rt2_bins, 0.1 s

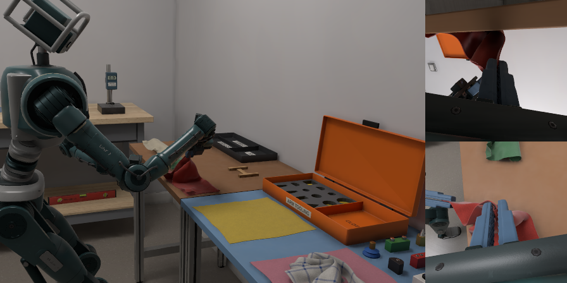R 524 -48 116, 2 75 -67, 100 0 2, 7. L 424 17 44, 94 -34 -8, 35 88 32, 2. Base. Camera 0 -1504 526, 38 90 -23, 92 -38 3

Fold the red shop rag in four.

0 128 131 130 124 127 128 245 128 129 128 116 133 129 255 128 128 128
